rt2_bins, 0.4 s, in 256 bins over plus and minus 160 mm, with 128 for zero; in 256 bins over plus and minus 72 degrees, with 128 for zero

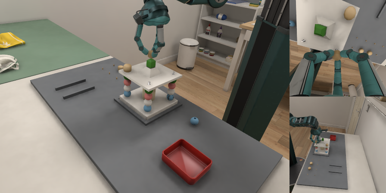R 401 180 177, 0 0 -100, 50 -87 0, 20, tips 0 -20 152, 14 8 151, -16 9 151. Base. Camera 425 835 429, -1 -83 -56, -100 -2 5

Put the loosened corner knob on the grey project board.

0 148 95 107 128 129 117 248 128 128 128 128 128 128 128 127 128 128 128 128
